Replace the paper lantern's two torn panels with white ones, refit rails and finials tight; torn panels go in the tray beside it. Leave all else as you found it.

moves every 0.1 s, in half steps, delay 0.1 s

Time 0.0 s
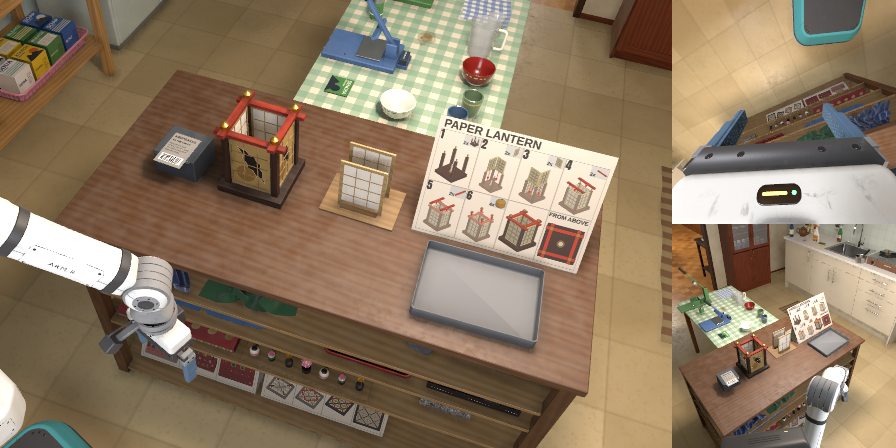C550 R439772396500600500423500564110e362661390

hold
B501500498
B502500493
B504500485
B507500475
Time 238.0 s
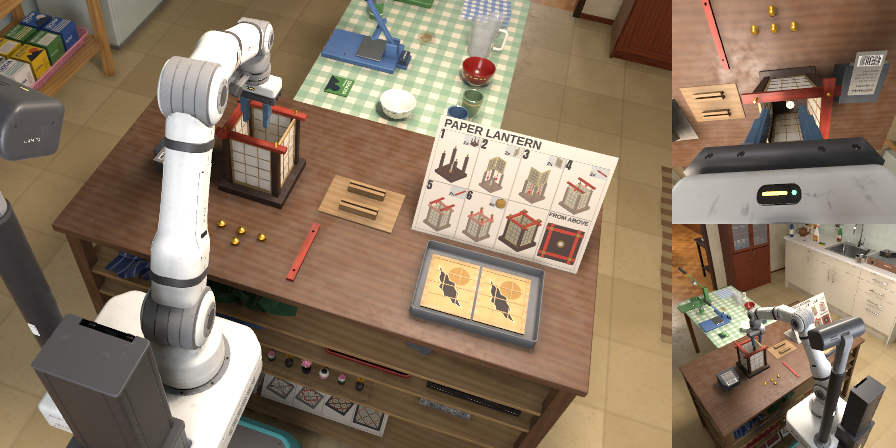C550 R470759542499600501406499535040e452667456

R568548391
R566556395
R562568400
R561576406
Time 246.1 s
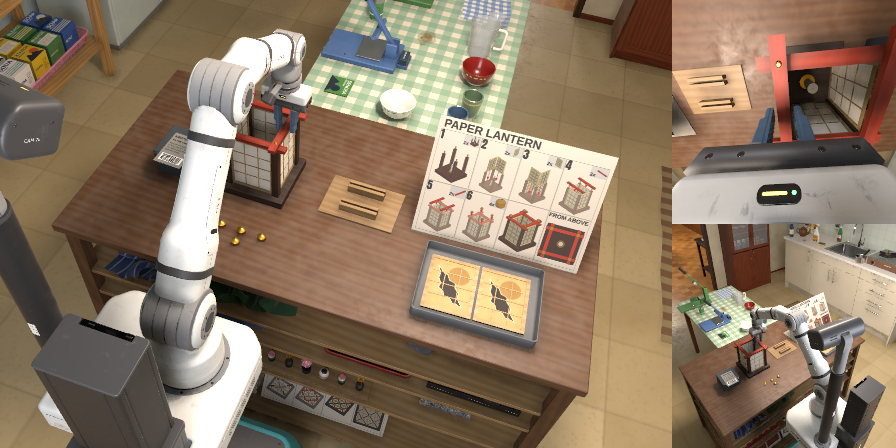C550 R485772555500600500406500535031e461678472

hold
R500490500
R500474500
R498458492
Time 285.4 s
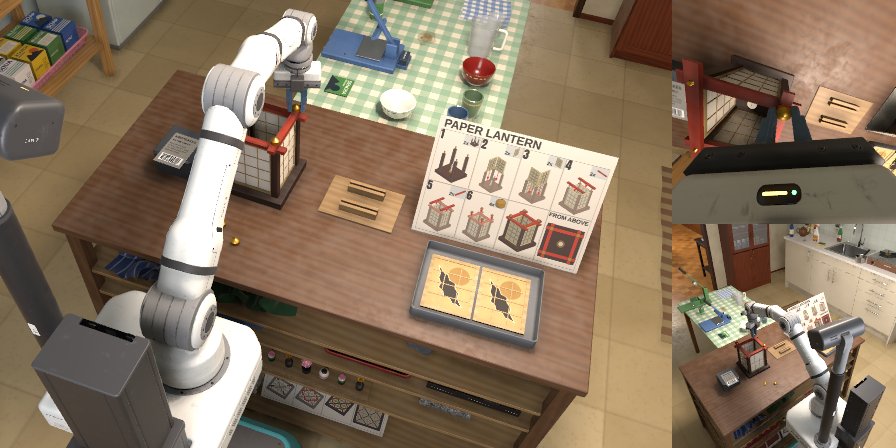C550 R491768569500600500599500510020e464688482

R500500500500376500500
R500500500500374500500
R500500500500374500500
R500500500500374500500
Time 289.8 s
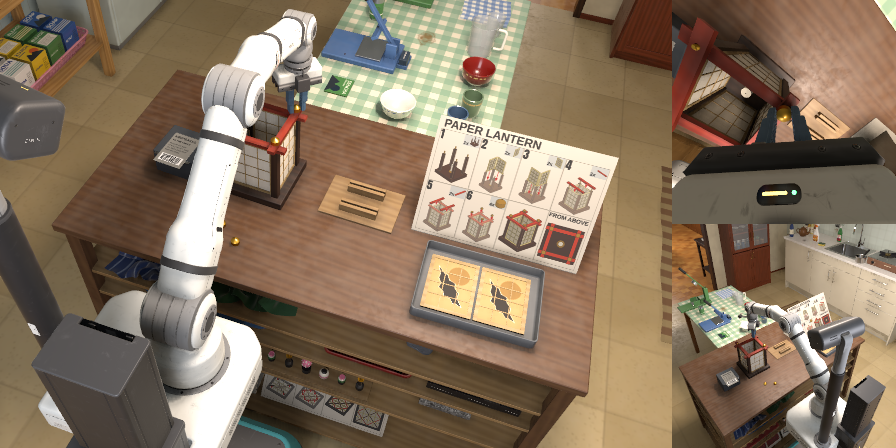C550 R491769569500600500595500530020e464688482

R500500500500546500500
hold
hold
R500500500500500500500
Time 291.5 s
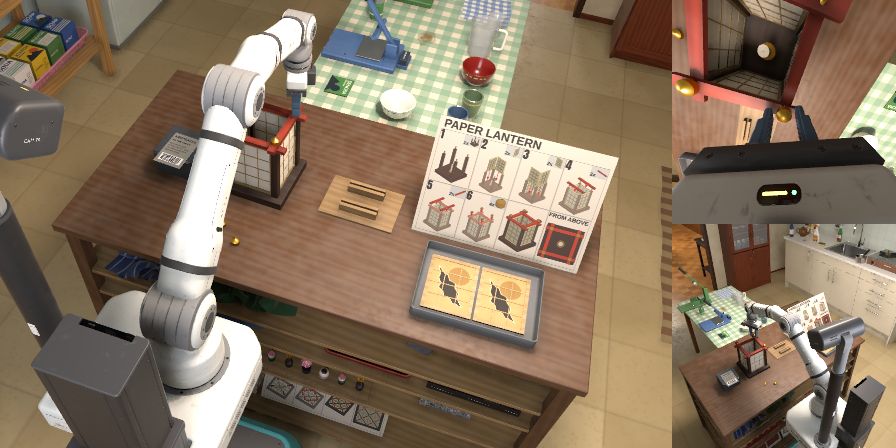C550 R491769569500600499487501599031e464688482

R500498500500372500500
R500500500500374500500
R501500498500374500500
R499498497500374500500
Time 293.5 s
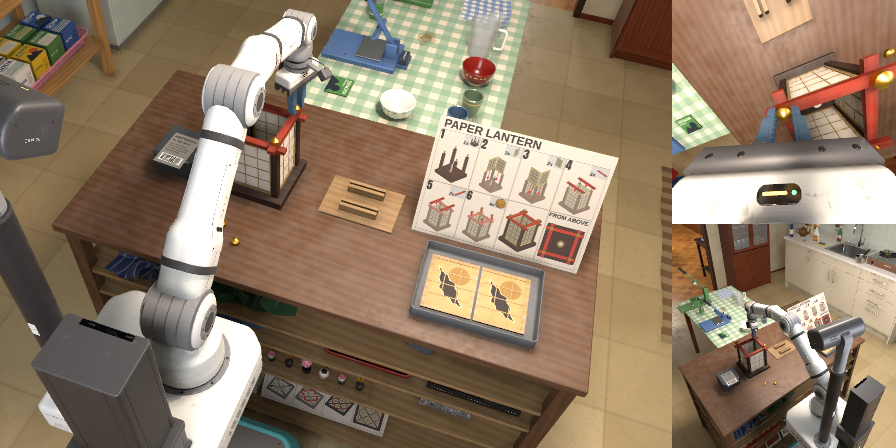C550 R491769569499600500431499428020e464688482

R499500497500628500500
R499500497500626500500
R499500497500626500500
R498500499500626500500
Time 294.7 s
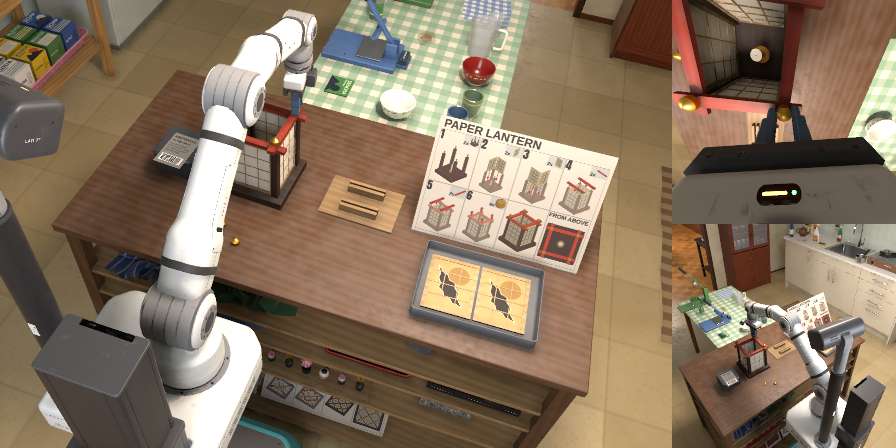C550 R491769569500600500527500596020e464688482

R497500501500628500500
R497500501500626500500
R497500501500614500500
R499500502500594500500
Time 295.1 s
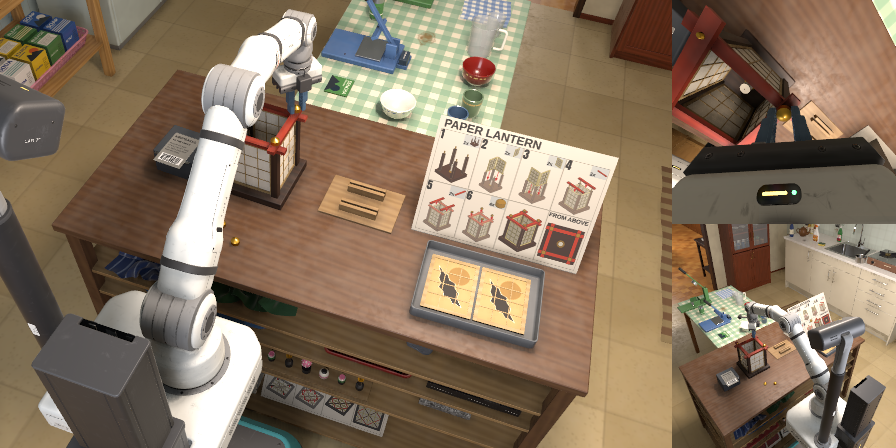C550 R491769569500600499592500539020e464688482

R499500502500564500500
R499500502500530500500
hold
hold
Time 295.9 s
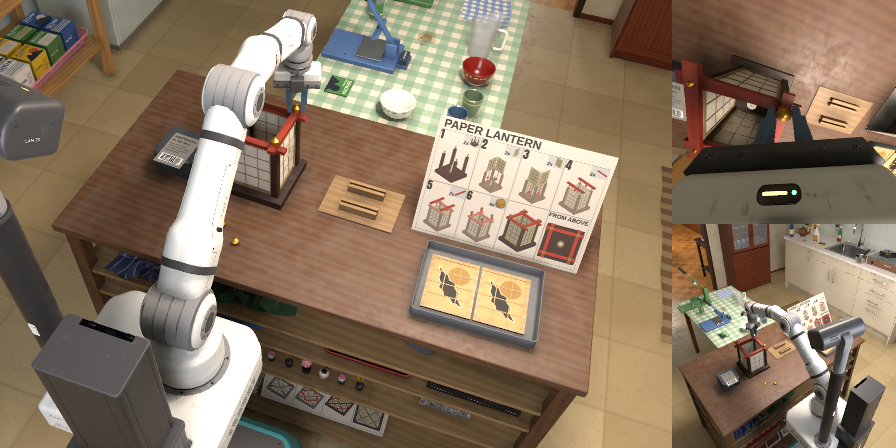C550 R491769569500600499600500510027e464688482

R501498498500376500500
R500500500500374500500
R500500500500374500500
R500500500500372500500
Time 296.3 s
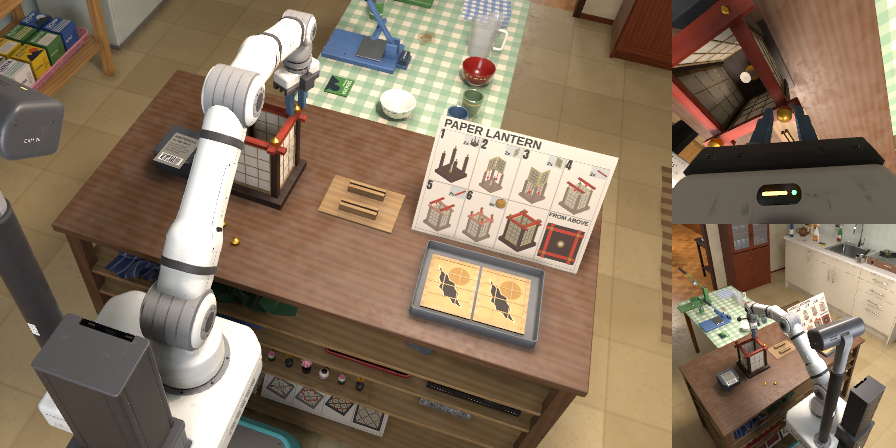C550 R491769569500600500560500580030e464688482

R500498500500372500500
R500500500500374500500
R500500500500374500500
R500500500500374500500
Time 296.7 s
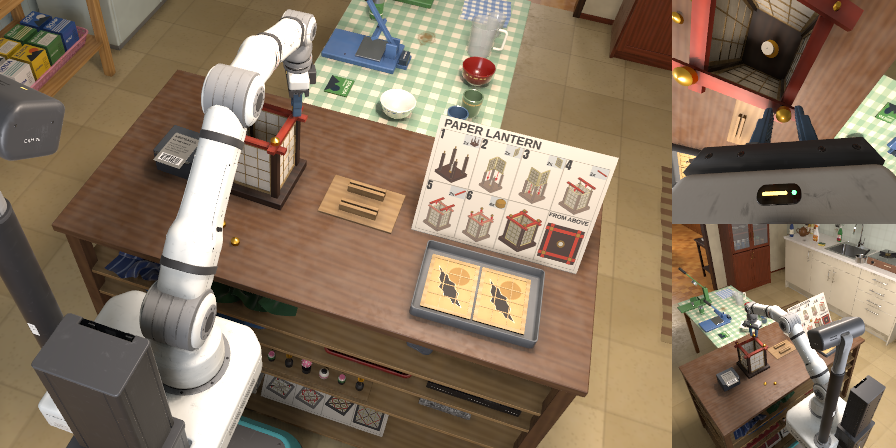C550 R491769569500600500476500597030e464688482

R500498500500372500500
R501500498500374500500
R499500497500374500500
R498500499500374500500
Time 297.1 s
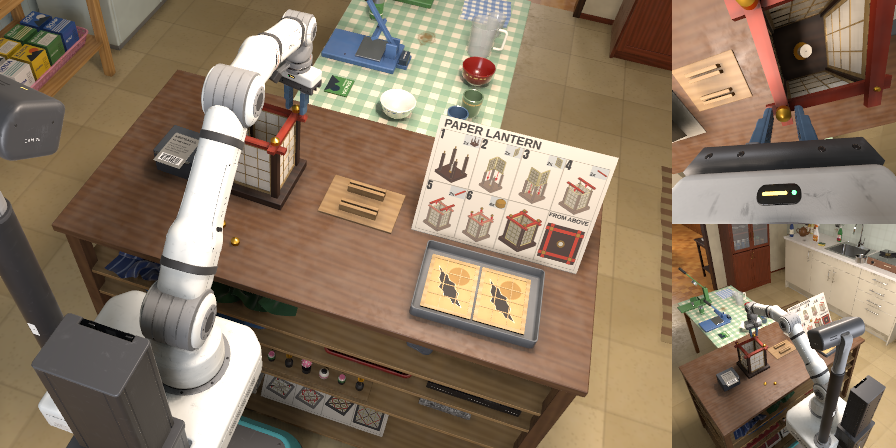C550 R491769569500600500410500543030e464688482

R500498500498372499500
R500500500498372499500
R500500500500374500500
R500498500500374500500
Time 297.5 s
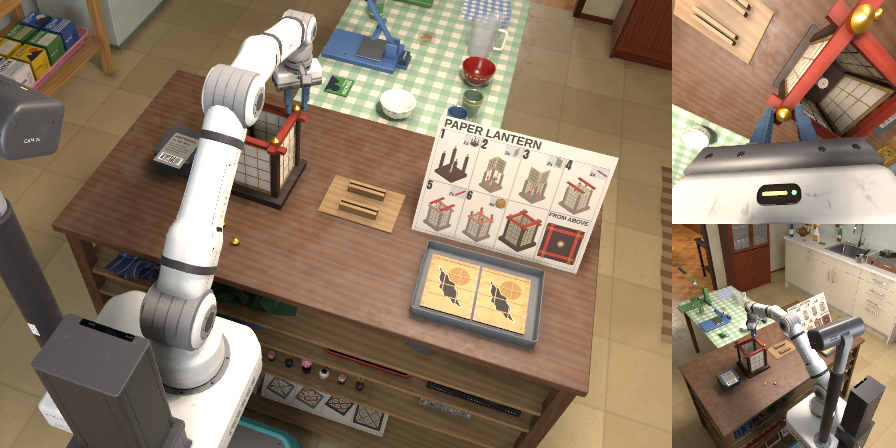C550 R491769569500600499410500457030e464688482

R500498500500374500500
R500500500500376500500
R500500500500396500500
R501498498500424500469
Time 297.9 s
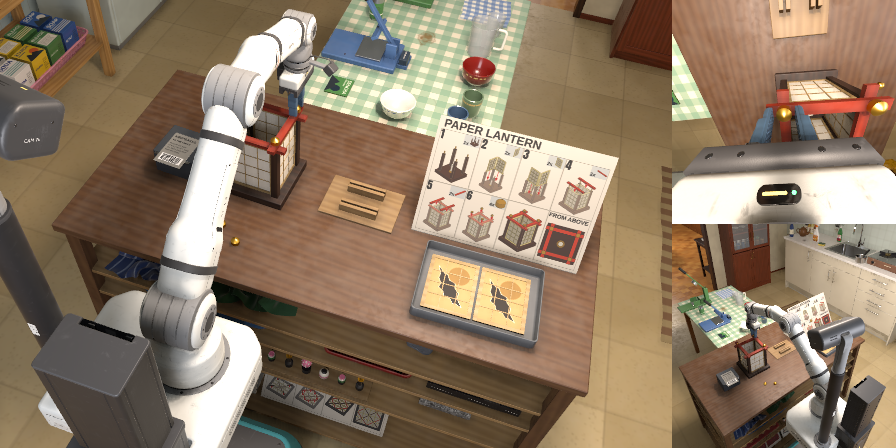C550 R491769569500600499476499403030e464688482

R498498499500482500500
R498500499500538500500
R500500500500586500500
R500500500500612500500
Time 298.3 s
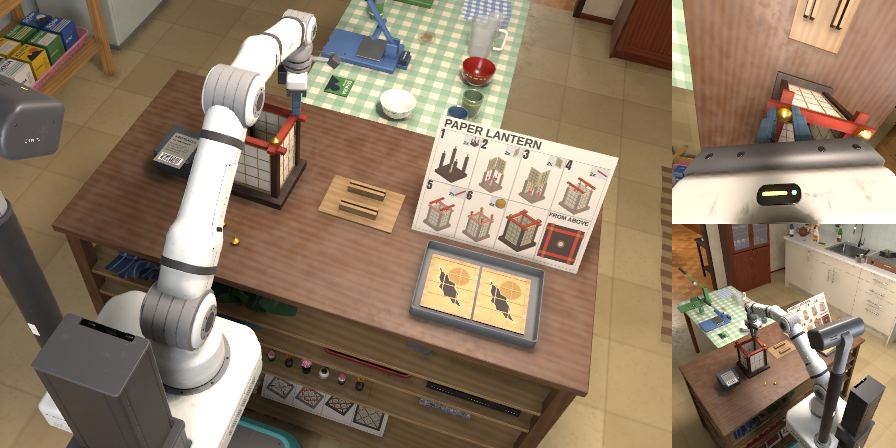C550 R491769569500600499495499400021e464688482

R500500500500626500500
R500500500500628500500
R500500500500626500500
R500500500500626500500
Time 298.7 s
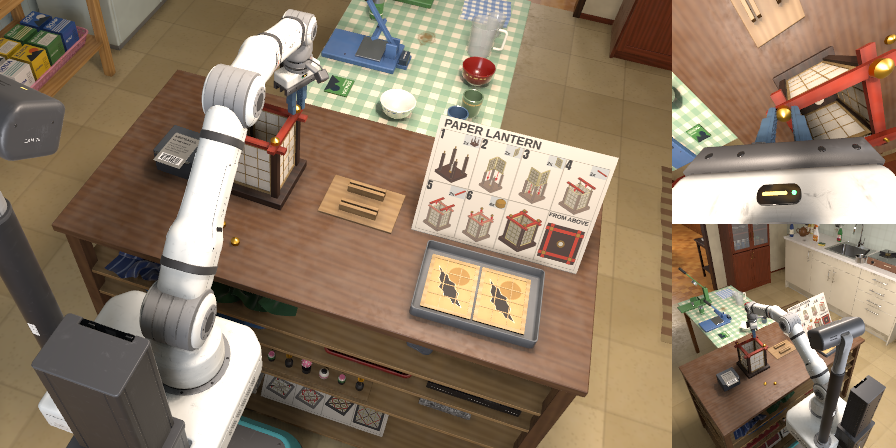C550 R491769569500600499423499436020e464688482

R498500499500626500500
R498500499500628500500
R498500499500628500500
R498500499500626500500
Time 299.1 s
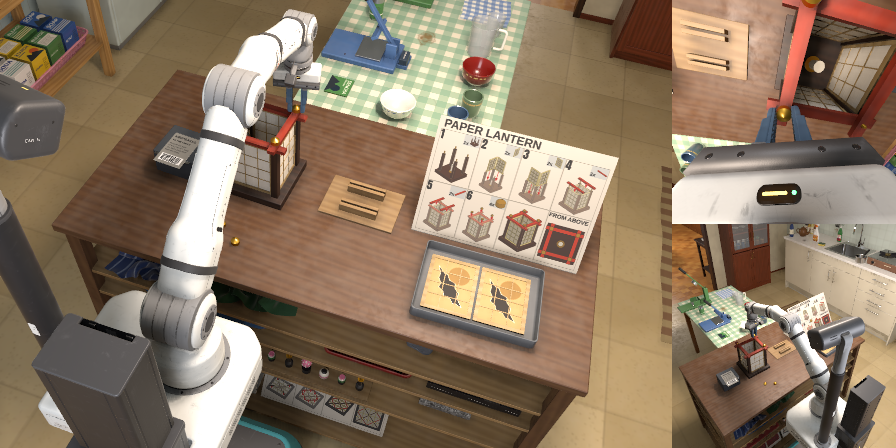C550 R491769569499600500402500519020e464688482

R498500499500626500500
R498500499500626500500
R498500499498626499500
R498500499498626499500
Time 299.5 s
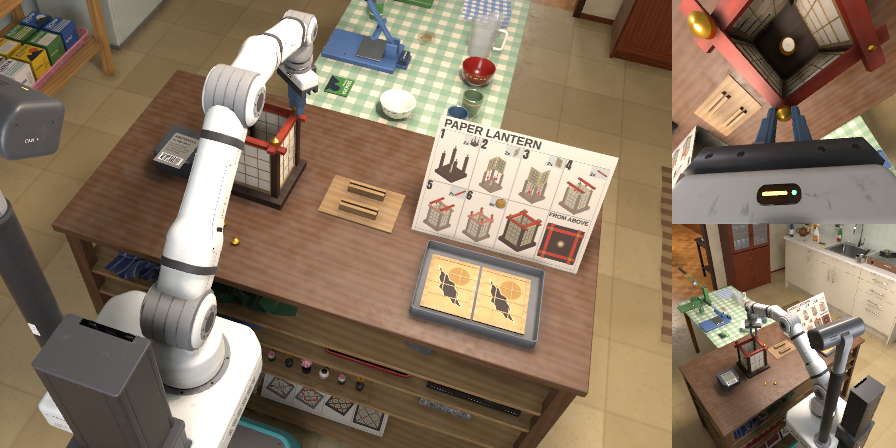C550 R491769569500600500453500588020e464688482

R498500499500628500500
R498500499500628500500
R498500499500626500500
R497500501500626500500
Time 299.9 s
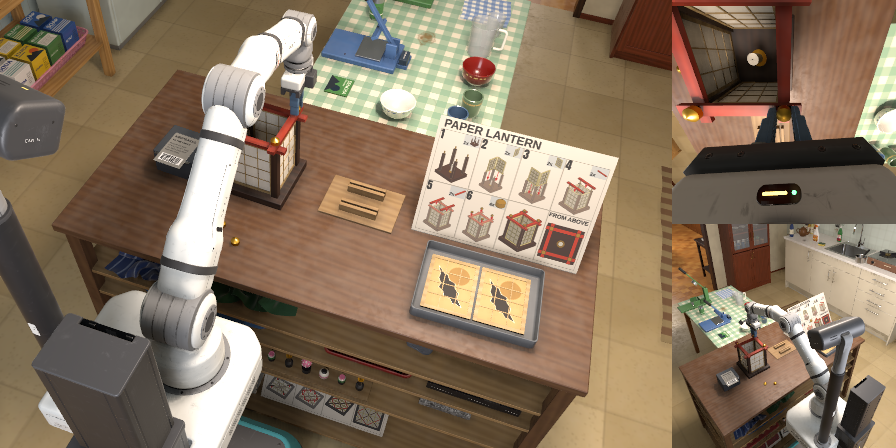C550 R491769569500600500538500592020e464688482

R497500501500628500500
R497500501500624500500
R498500499500606500500
R499500497500582500500
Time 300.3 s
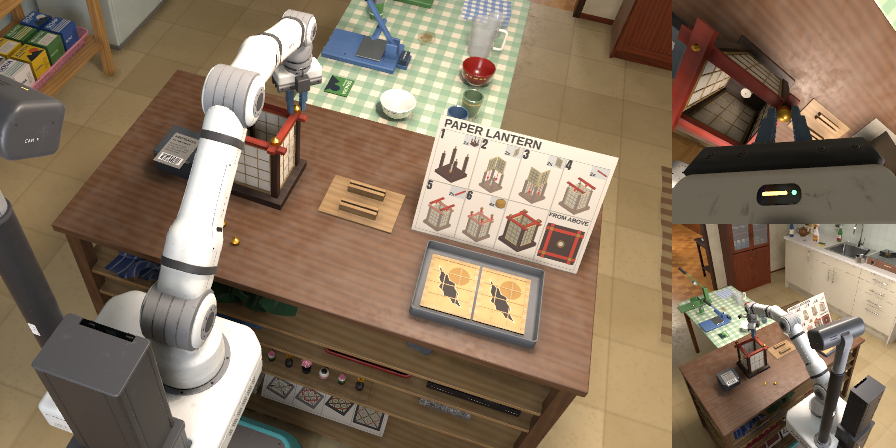C550 R491769569500600500595500530021e464688482

R498500499500548500500
hold
hold
hold
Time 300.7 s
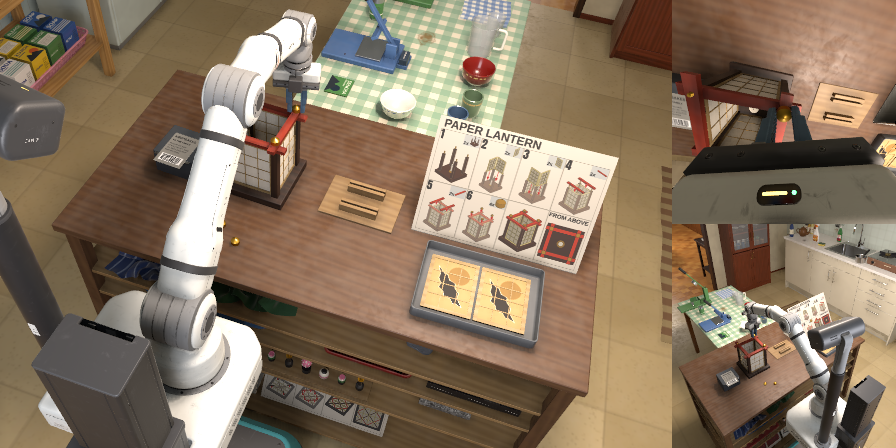C550 R491769569500600499600500492021e464688482

R498500499500500500519
hold
hold
hold
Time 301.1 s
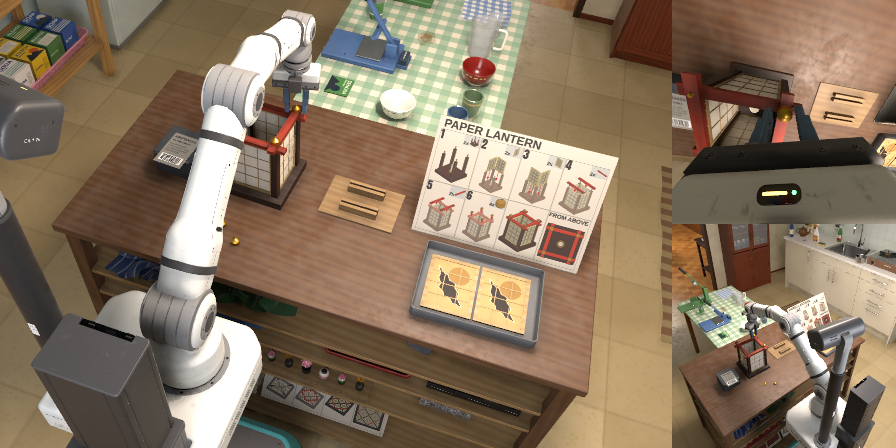C550 R491769569500600499600500492036e464688482

hold
hold
R500490500
R500472500
R496456495502496501500
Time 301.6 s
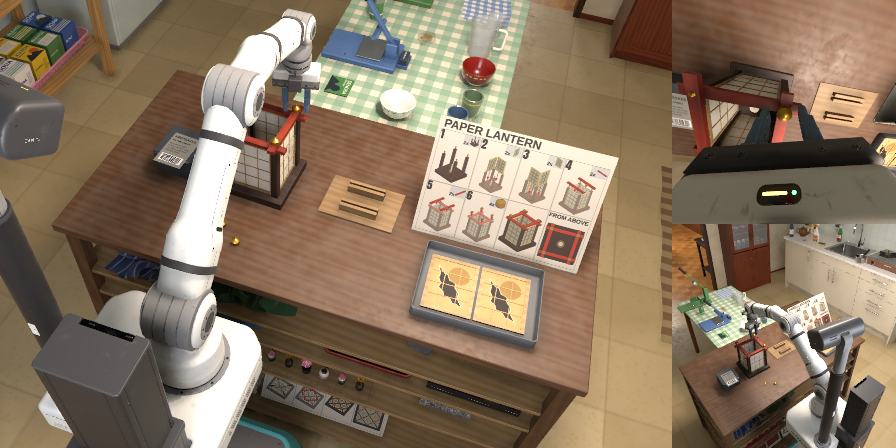C550 R491768569500600499600500492039e464688482

R487450483500490500500
R471456463500470500500
R450466440500438500500
R434480424500410500500
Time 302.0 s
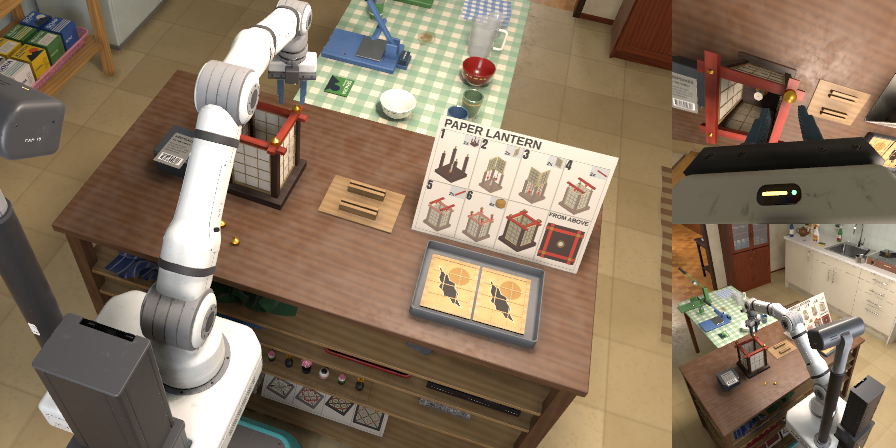C550 R487759564500600500600500507039e462683477

R430494416500394500500
R428508415499388502500
R430520416497386501500
R431530417498386499500
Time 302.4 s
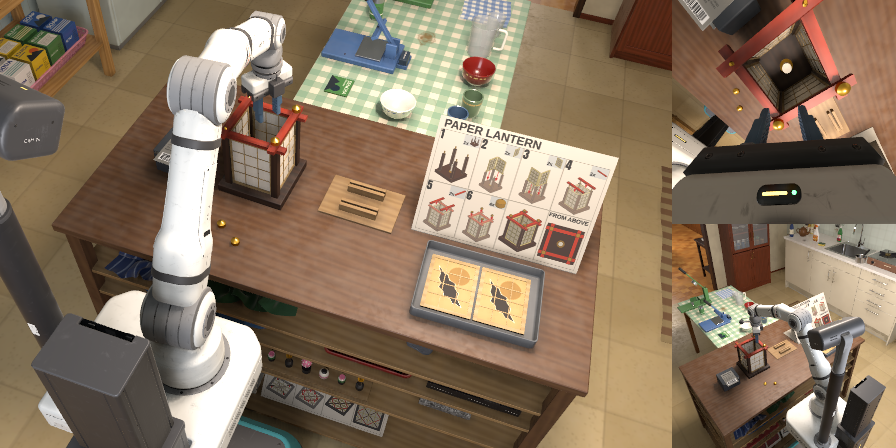C550 R473758548500600500569500572039e454670462

R432538420500386500500
R436548425499386502500
R438558429499386502500
R444570435497386501500
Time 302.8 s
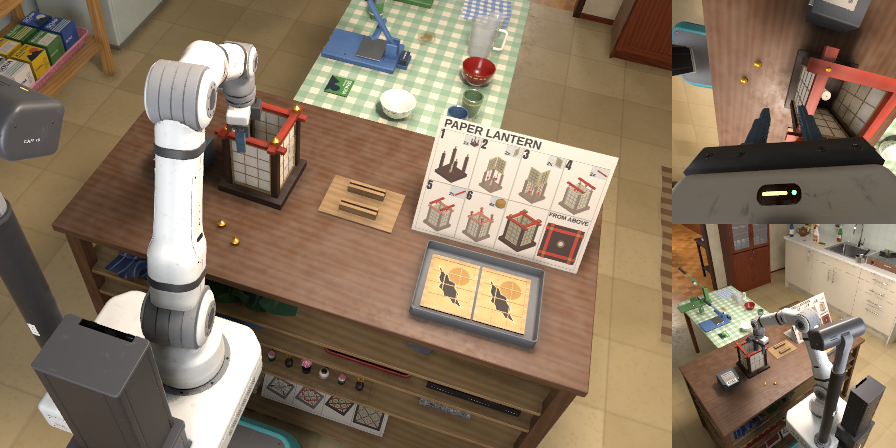C550 R460767532500600500496500600039e448664451

R450578440500386500500
R458588450500388500500
R466598460500388500500
R474604470497404501500
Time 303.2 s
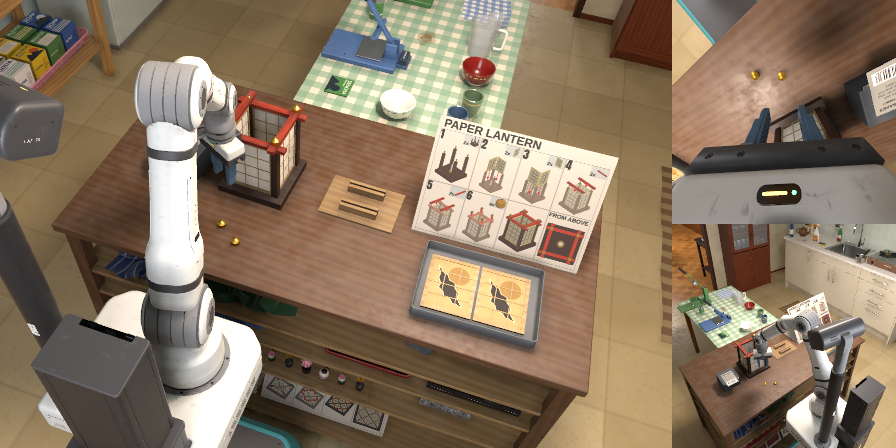C550 R450783520500600500426500567039e445663449

R482606479499436502500
R490594489500468500500
R496576495500488500500
R498550499
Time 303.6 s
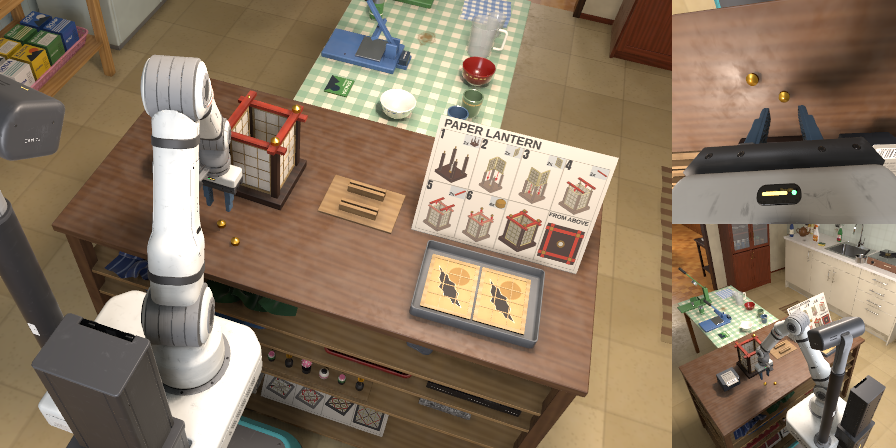C550 R447804517500600499405500533039e444668460

R500530500
R500514500
R501506498
hold
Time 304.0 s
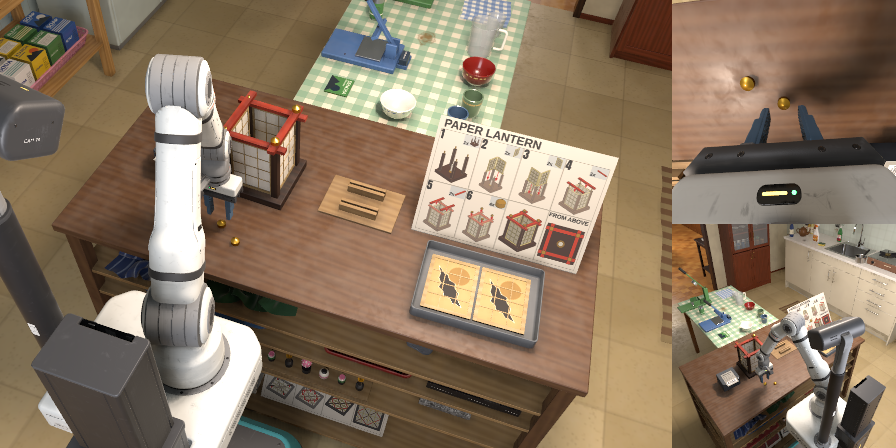C550 R447810517500600499405500532039e445672466

hold
hold
R501514503
R501530503
R501542503
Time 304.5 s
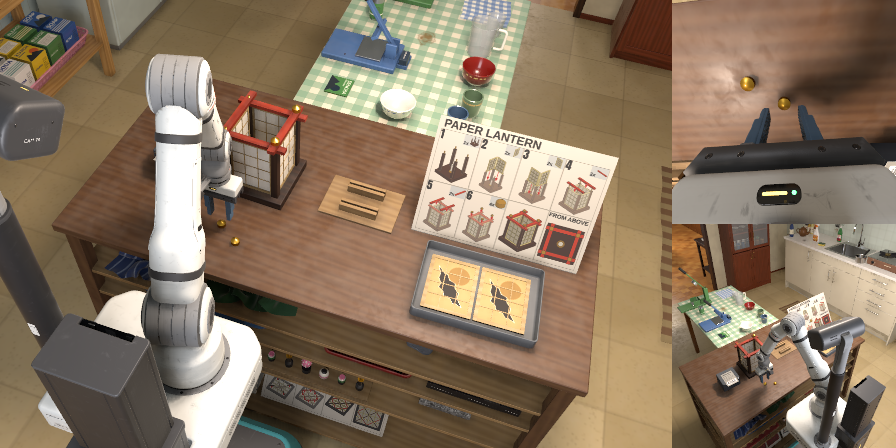C550 R447811517500600499405500532039e445672467

R502542501
R500532500
R500520500
hold
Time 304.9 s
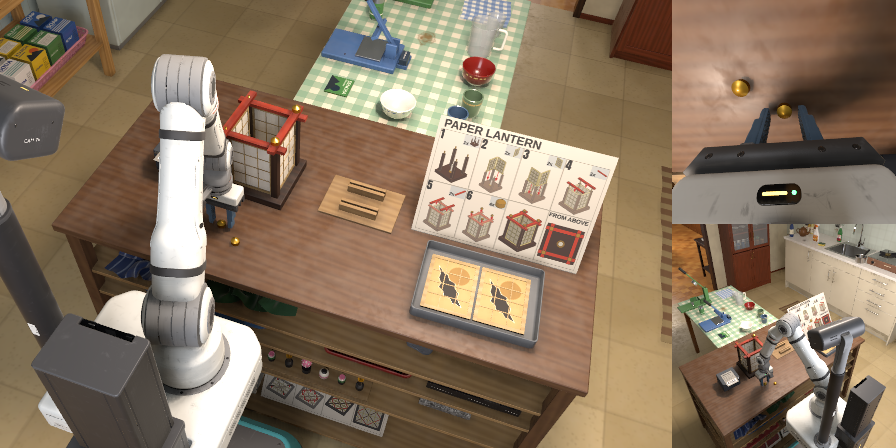C550 R447819517500600499405500532039e445677473

R500502500
hold
R500500500500500500460
hold
hold
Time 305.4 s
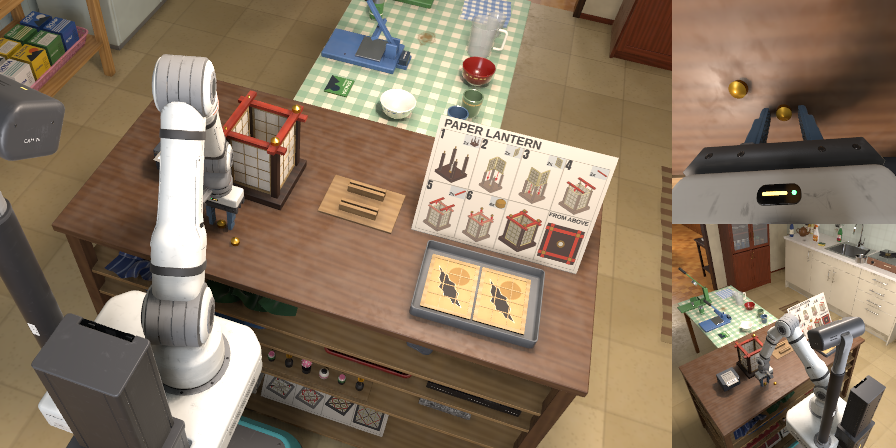C550 R447820517500600499405500532039e445678474

hold
hold
hold
hold
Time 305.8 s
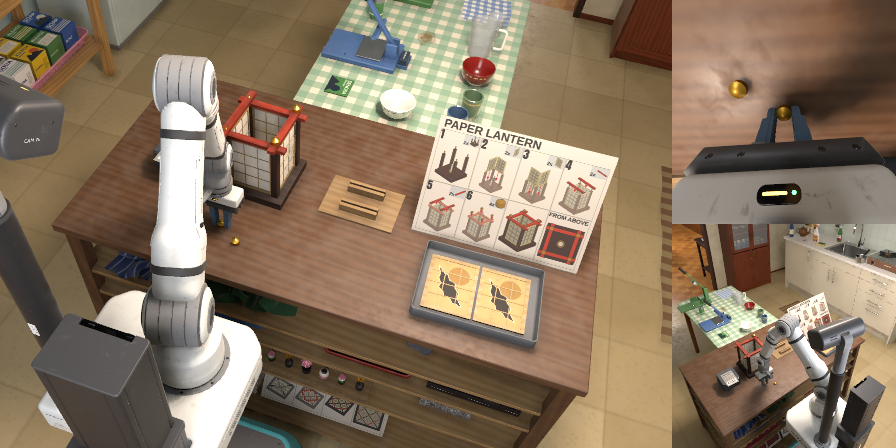C550 R447820517500600499405500532021e445678474

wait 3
R500480500
R500458500500496500500
R500426500502482501500
R501406503500460500500
R503388511500428500500
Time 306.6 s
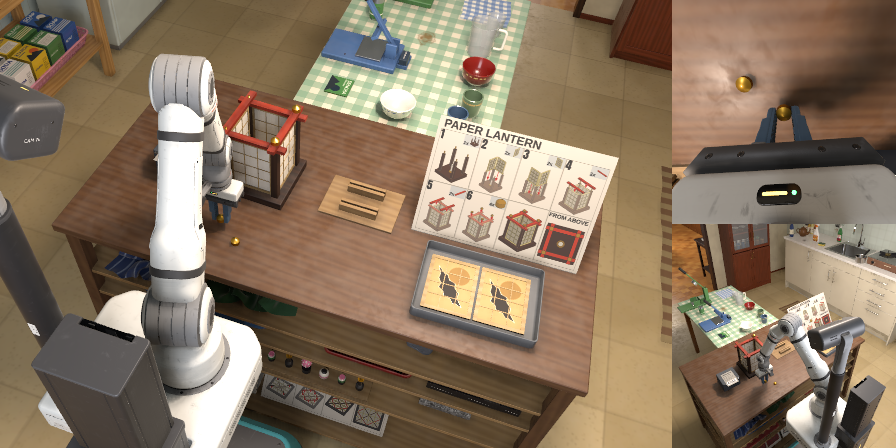C550 R447812517500600500404500528021e445673468

R504380519500398500500
R507378530500384500500
R509382539500380500500
R512388550498380499500
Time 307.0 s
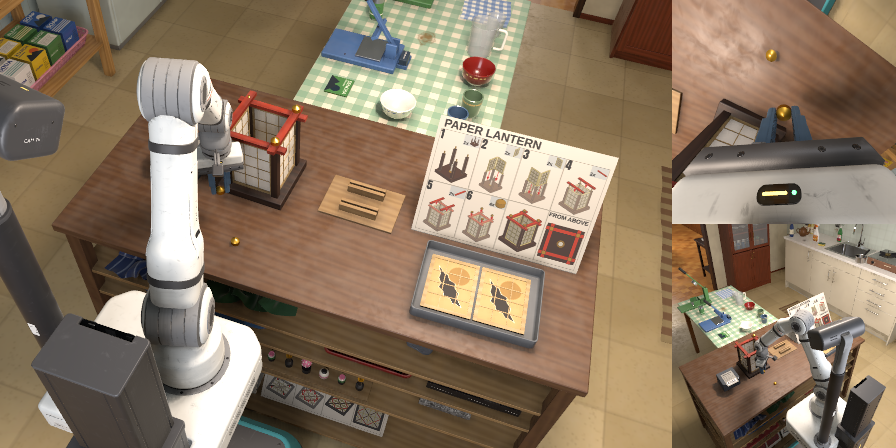C550 R448788521499600500406499466021e445664453

R514392561500380500500
R517398572500380500500
R519406580500380500500
R519416590501382498500
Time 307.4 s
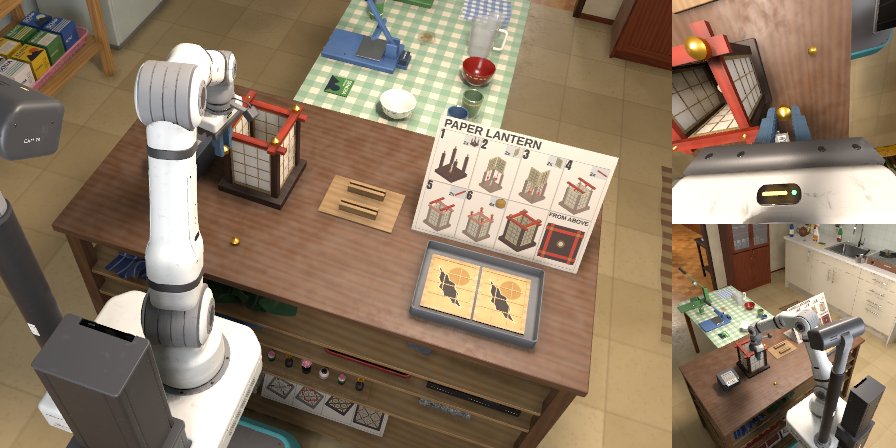C550 R450766532499600499463499407021e445663450

R520426600502382501500
R522440608502380501500
R525456615500380500500
R526480620501384498500
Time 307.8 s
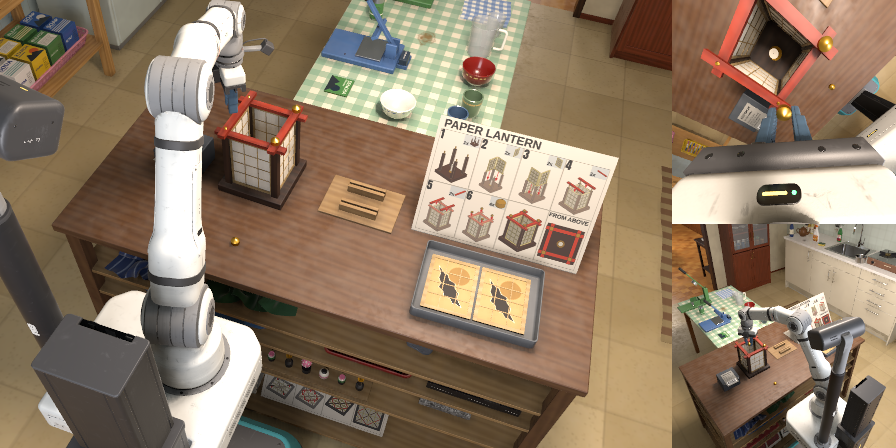C550 R454750552499600499544500410021e447669461

R526502620502392501500
R523534604502424501500
R518560577502458501500
R509570543503484499500
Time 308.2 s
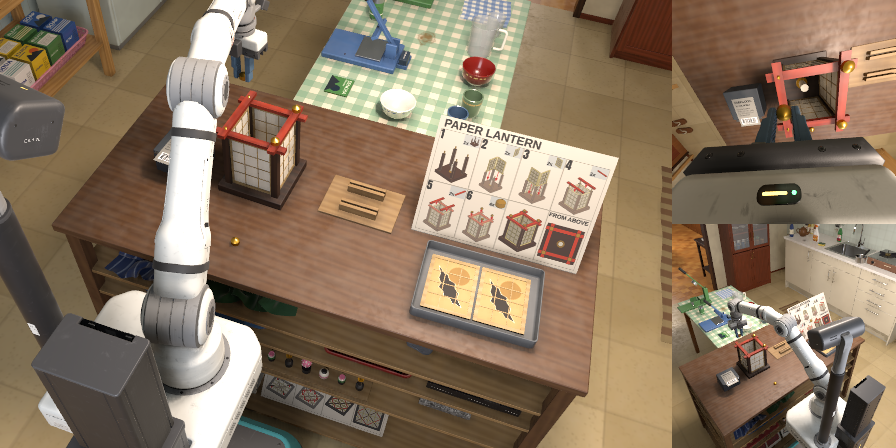C550 R459750574499600499592500461021e450685482

R503564518
R500546504
R500528500500500500500
R500512500
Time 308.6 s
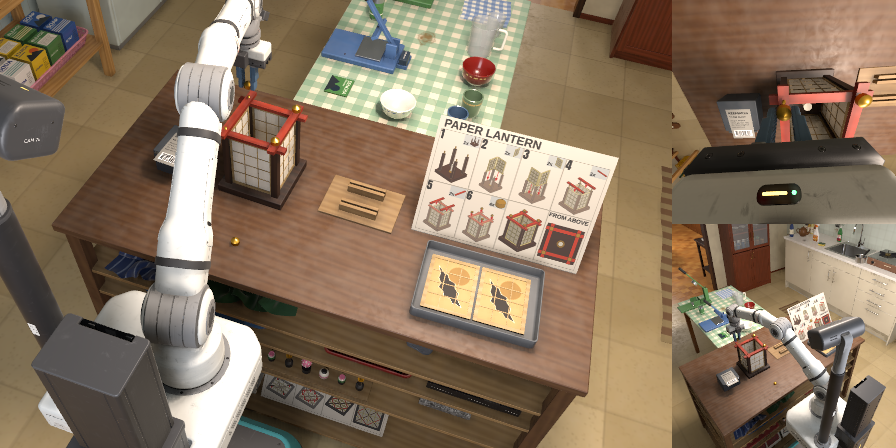C550 R461762580500600500595500468021e451692488

hold
hold
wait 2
R500510500
R500520500
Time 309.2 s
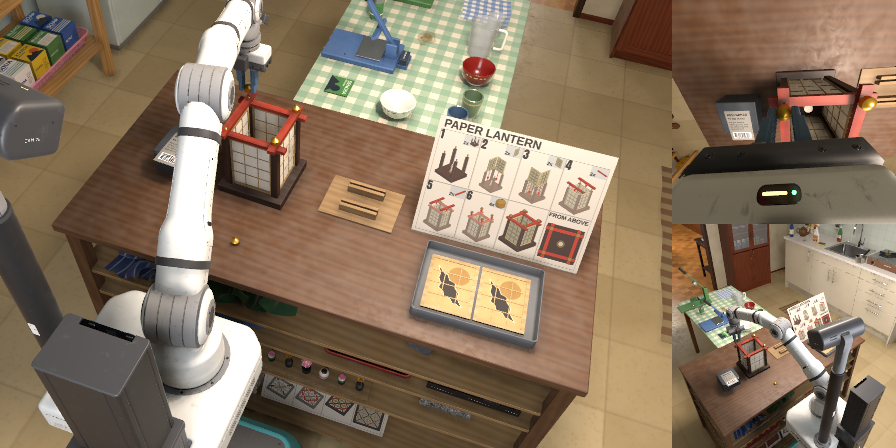C550 R461764580500600500595500468021e451692488

R500524500
R501518498
hold
R500502500
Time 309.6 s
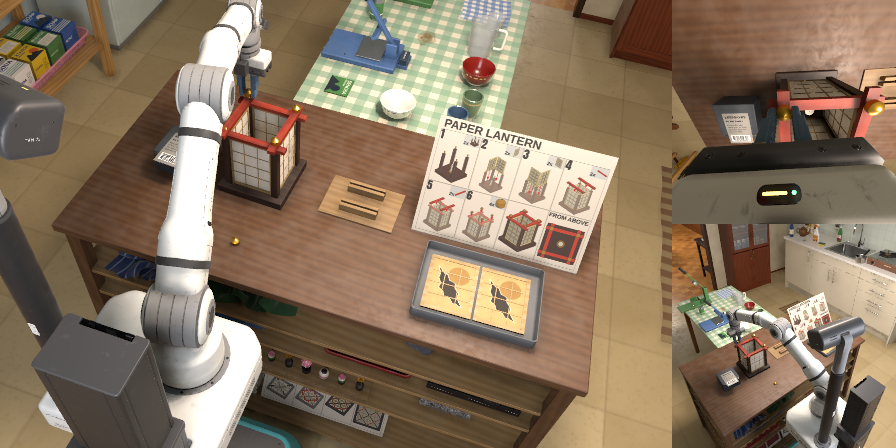C550 R461768580500600500595500468021e451693488

R500500500
hold
hold
R500500500500530500500
R498500499500562500500
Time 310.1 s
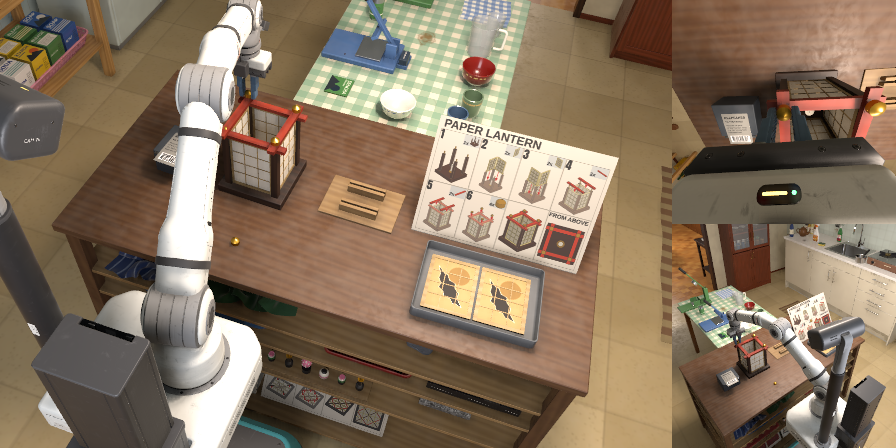C550 R461768580500600500595500468021e451693488

R498500499500594500500
R497500501500612500500
R499500502500624500500
R500500500500626500500
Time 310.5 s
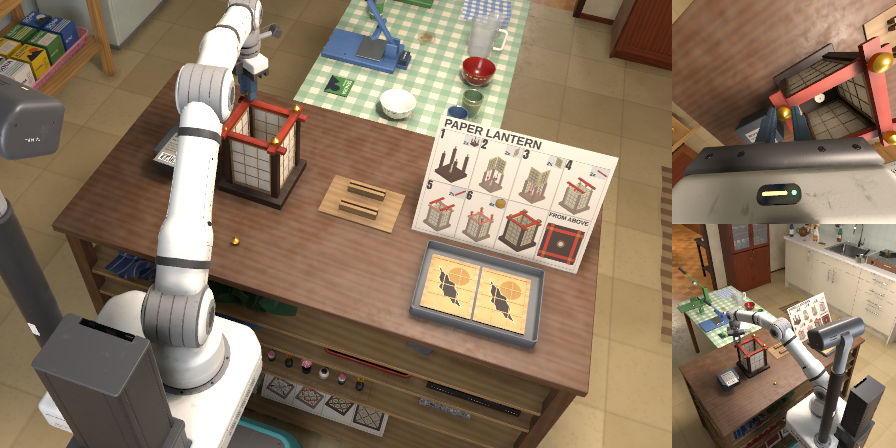C550 R460768580500600500561500421021e450693488

R500500500500626500500
R500500500500626500500
R500500500500628500500
R500500500500628500500
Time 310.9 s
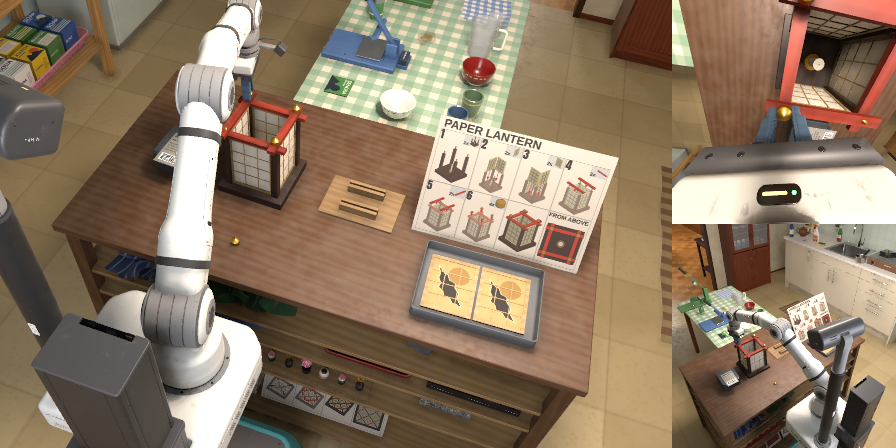C550 R460768581500600500478500402021e450693489

R501500498500626500500
R501500498500626500500
R501500498500626500500
R501500498500628500500
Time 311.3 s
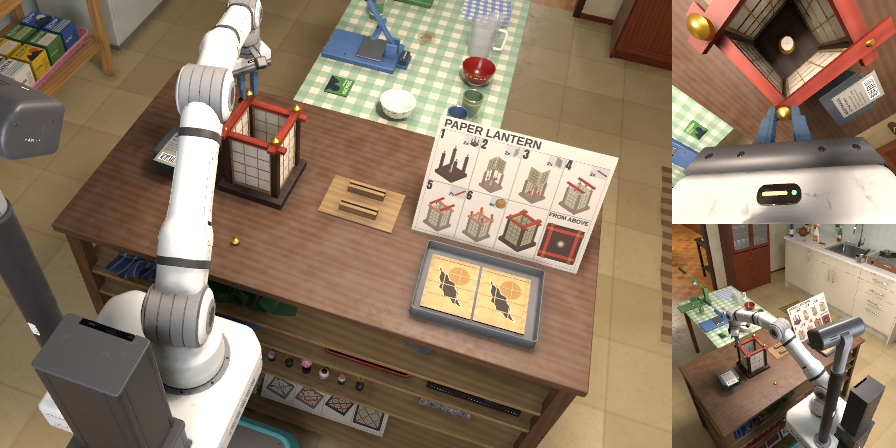C550 R461768581500600500410500455021e451693489

R501500498500628500500
R502500497500626500500
R500500496500626500500
R500500496500626500500
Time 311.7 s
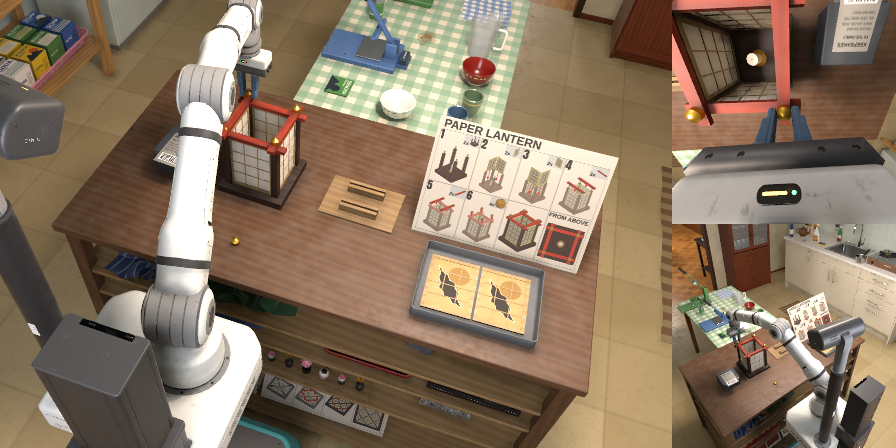C550 R461768581500600500409500541021e451694489

R500500496500628500500
R499500497500628500500
R498500496500626500500
R498500496500626500500
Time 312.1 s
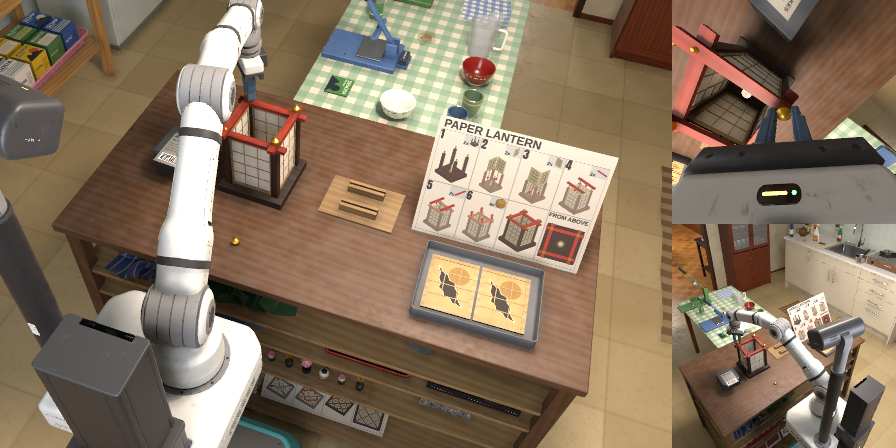C550 R461768581500600500475500597021e451693489

R498500496500626500500
R498500496502628501500
R497500498502626501500
R497498498500624500500
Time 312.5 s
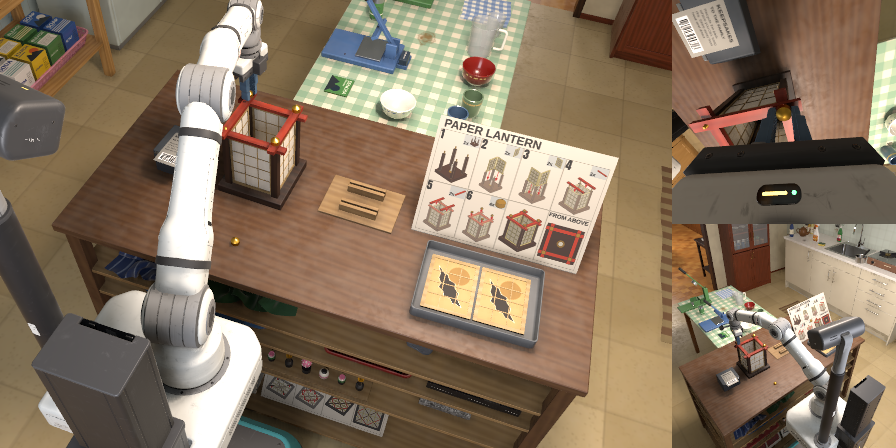C550 R461768580500600500559500581021e451693489

R497496498500606500500
R498496499500584500500
R498496499500548500500
hold
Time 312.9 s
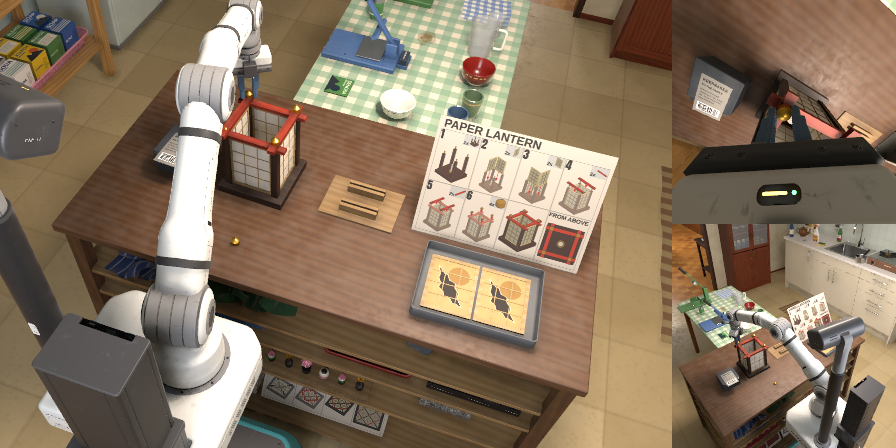C550 R461768580500600500598500520021e451693488

hold
R500496500500500500500
hold
R500496500500486500510
R499498502500460500500
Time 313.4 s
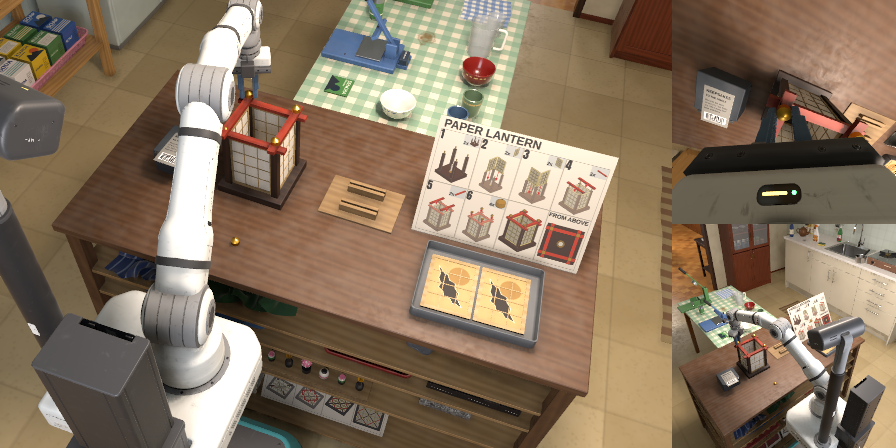C550 R461768580500600499599500511021e451693488

R499498502500426500500
R499498502500398500500
R500502500500380500500
R500502500500374500500
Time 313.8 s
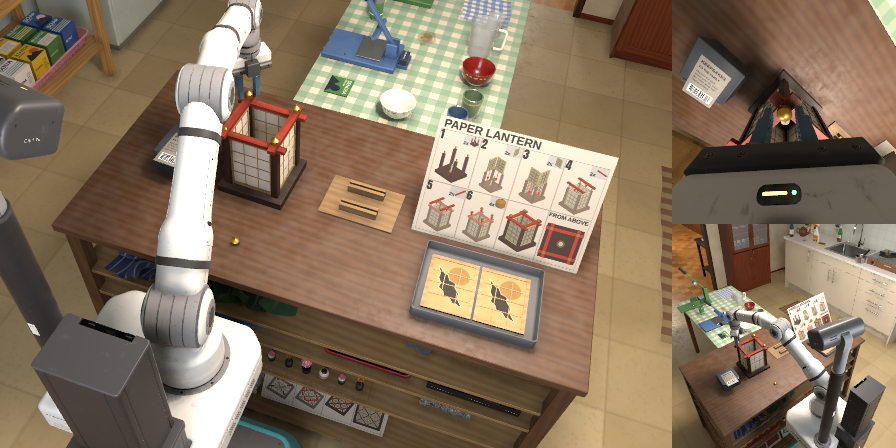C550 R461768580500600500584500554031e451693489

R500500500500374500500
R500498500499374502500
R500500500499374502500
R501500498500374500500
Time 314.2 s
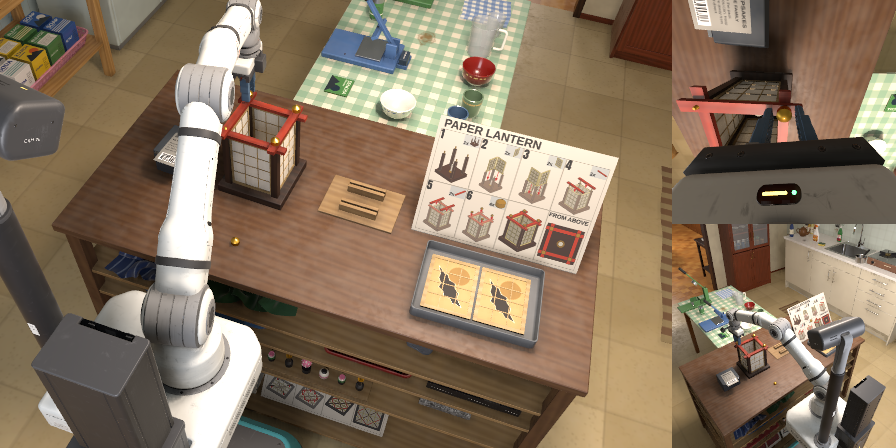C550 R461768580500600500512500599031e451693489

R498500499500374500500
R498498499500372500500
R500500500500372500500
R500500500500374500500
